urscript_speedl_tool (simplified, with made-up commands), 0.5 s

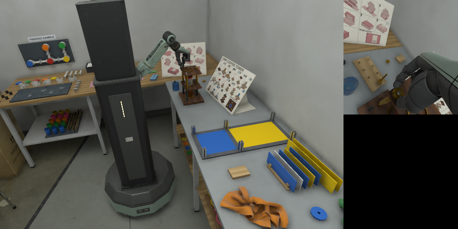R 35 626 1638, 0 100 0, 76 0 65, 5, tips 7 38 148, 32 71 150, 8 54 84, -14 51 75. Base. Camera 885, -4 54 84, 100 7 0

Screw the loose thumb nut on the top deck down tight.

speedl(in_tool([0.000, 0.000, 0.000, 0.00, 0.00, 0.00]), a=5)
rq_move(232)
set_thumb([0.002, -0.023, 0.002])
set_index([-0.008, 0.023, 0.005])
set_middle([0.000, 0.000, 0.000])
set_ring([0.000, 0.000, 0.000])
set_base([0.000, 0.000, 0.000])
